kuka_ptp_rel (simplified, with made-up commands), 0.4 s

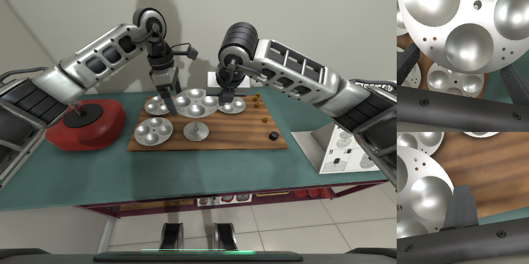R joints 75 26 -68 107 -124 103 73, 485 -81 174, 42 -3 -91, -5 -100 1, 0. L joints 78 24 -64 85 -98 101 -35, 494 75 173, 0 -17 -99, -100 4 0, 110. Torso joints 364. Base. Head 0 50. Camera 117 0 452, 64 0 -77, 0 -100 0

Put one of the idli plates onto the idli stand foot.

R: PTP_REL {A1 -1.02, A2 0.07, A3 -0.86, A4 0.28, A5 -1.12, A6 -0.66, A7 0.67}
L: PTP_REL {A1 -0.96, A2 0.22, A3 -0.56, A4 0.08, A5 -0.70, A6 -0.89, A7 -0.54}
